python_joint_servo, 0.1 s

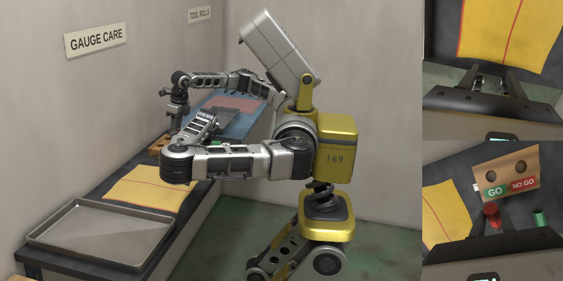R joints 96 48 -87 92 -91 92 -126, 508 -247 977, 13 -1 -99, -17 -99 -1, 30. L joints 92 27 -88 122 -101 91 -92, 369 47 938, 24 -3 -97, -11 -99 0, 60. Torso joints 368. Base. Camera 72 1161 1553, 19 -90 -39, -98 -21 1
right.servo_j([1.675, 0.841, -1.515, 1.609, -1.596, 1.611, -2.204])
right.gripper.move(0.030)
left.servo_j([1.611, 0.476, -1.539, 2.131, -1.757, 1.587, -1.600])
left.gripper.move(0.060)
torso.move(0.368)
base.move(0.000, 0.000, 0.000)

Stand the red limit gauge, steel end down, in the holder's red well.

right.servo_j([1.687, 0.922, -1.507, 1.689, -1.703, 1.529, -2.242])
right.gripper.move(0.020)
left.servo_j([1.612, 0.476, -1.539, 2.133, -1.757, 1.587, -1.599])
